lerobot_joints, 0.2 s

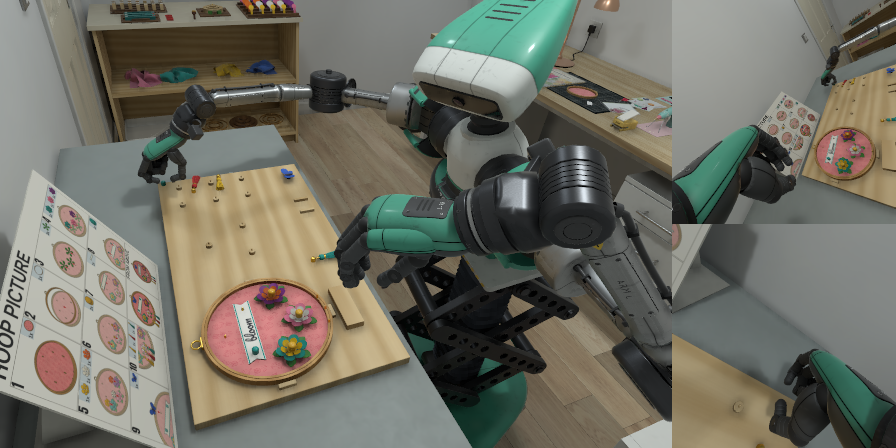R joints 103 40 -83 62 74 -59 21, 745 -267 882, 1 1 -100, 100 7 1, 12, tips 18 28 107, 17 66 108, 7 44 74, -10 40 66, -21 39 59. L joints 87 89 -25 99 118 -88 -15, 440 382 1157, 20 -16 -97, -77 59 -26, 12, tips 15 -33 125, 21 -60 125, 4 -60 126, -12 -61 122, -28 -63 109. Torso joints 150. Base. Camera 583 724 1504, -21 -76 -61, -97 22 6
{"right_j1.pos": 102.7, "right_j2.pos": 39.6, "right_j3.pos": -82.8, "right_j4.pos": 61.6, "right_j5.pos": 73.7, "right_j6.pos": -59.1, "right_j7.pos": 21.0, "right_grip.pos": 12, "right_thumb_x.pos": 17.9, "right_thumb_y.pos": 27.8, "right_thumb_z.pos": 106.9, "right_index_x.pos": 17.3, "right_index_y.pos": 65.6, "right_index_z.pos": 108.0, "right_middle_x.pos": 6.5, "right_middle_y.pos": 43.5, "right_middle_z.pos": 74.0, "right_ring_x.pos": -9.7, "right_ring_y.pos": 40.0, "right_ring_z.pos": 66.1, "right_little_x.pos": -21.1, "right_little_y.pos": 39.3, "right_little_z.pos": 59.5, "left_j1.pos": 87.1, "left_j2.pos": 88.6, "left_j3.pos": -25.0, "left_j4.pos": 99.0, "left_j5.pos": 117.6, "left_j6.pos": -87.5, "left_j7.pos": -15.5, "left_grip.pos": 12, "left_thumb_x.pos": 14.7, "left_thumb_y.pos": -33.3, "left_thumb_z.pos": 124.7, "left_index_x.pos": 21.0, "left_index_y.pos": -60.1, "left_index_z.pos": 125.3, "left_middle_x.pos": 4.1, "left_middle_y.pos": -60.3, "left_middle_z.pos": 125.6, "left_ring_x.pos": -12.5, "left_ring_y.pos": -61.1, "left_ring_z.pos": 121.8, "left_little_x.pos": -27.5, "left_little_y.pos": -63.0, "left_little_z.pos": 109.3, "t1.pos": 150.0, "forward.pos": 0.0, "left.pos": 0.0, "turn_left.pos": 0.0}

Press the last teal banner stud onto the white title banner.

{"right_j1.pos": 102.5, "right_j2.pos": 38.1, "right_j3.pos": -81.8, "right_j4.pos": 51.9, "right_j5.pos": 76.2, "right_j6.pos": -58.0, "right_j7.pos": 14.3, "right_grip.pos": 12, "right_thumb_x.pos": 17.9, "right_thumb_y.pos": 27.8, "right_thumb_z.pos": 106.8, "right_index_x.pos": 17.2, "right_index_y.pos": 65.8, "right_index_z.pos": 107.2, "right_middle_x.pos": 6.5, "right_middle_y.pos": 43.5, "right_middle_z.pos": 73.4, "right_ring_x.pos": -9.8, "right_ring_y.pos": 40.1, "right_ring_z.pos": 66.3, "right_little_x.pos": -20.8, "right_little_y.pos": 38.7, "right_little_z.pos": 59.5, "left_j1.pos": 87.1, "left_j2.pos": 88.5, "left_j3.pos": -25.0, "left_j4.pos": 98.9, "left_j5.pos": 117.6, "left_j6.pos": -87.7, "left_j7.pos": -15.5, "left_grip.pos": 13, "left_thumb_x.pos": 14.6, "left_thumb_y.pos": -32.9, "left_thumb_z.pos": 124.6, "left_index_x.pos": 21.0, "left_index_y.pos": -60.1, "left_index_z.pos": 125.6, "left_middle_x.pos": 4.1, "left_middle_y.pos": -60.5, "left_middle_z.pos": 125.7, "left_ring_x.pos": -12.5, "left_ring_y.pos": -60.8, "left_ring_z.pos": 121.8, "left_little_x.pos": -27.3, "left_little_y.pos": -63.4, "left_little_z.pos": 109.3, "t1.pos": 149.5, "forward.pos": -0.1, "left.pos": -0.2, "turn_left.pos": 0.0}
